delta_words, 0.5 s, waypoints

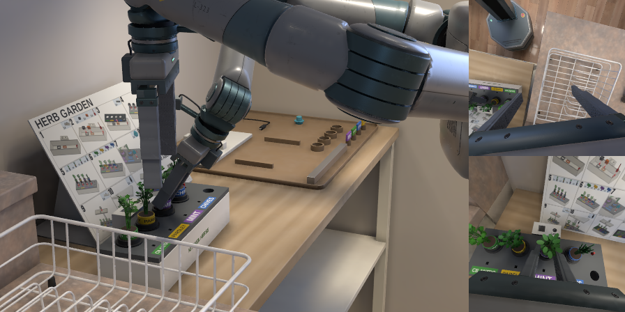R -151 580 1402, -52 83 19, 34 0 94, 33. L -112 366 1019, 0 100 0, -7 0 -100, 128. Base. Camera 697, -1 33 94, 100 2 0

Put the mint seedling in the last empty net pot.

R left 1 down 3 open 12 L right 0 tipaway 0 B500500500
